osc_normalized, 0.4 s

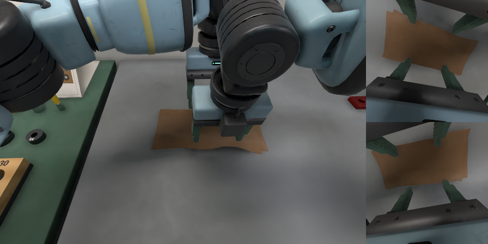R 433 -70 55, 14 1 -99, 4 -100 0, 77. L 527 -63 56, -13 0 -99, -3 100 0, 77. Base. Head 0 50. Camera 220 0 349, 64 0 -77, 0 -100 0

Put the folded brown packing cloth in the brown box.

[-0.001, 0.006, -0.011, -0.001, -0.001, -0.037, -0.40, -0.009, -0.013, -0.013, 0.000, 0.000, -0.036, -0.39, 0.000, 0.000, 0.000, 0.000, 0.000]
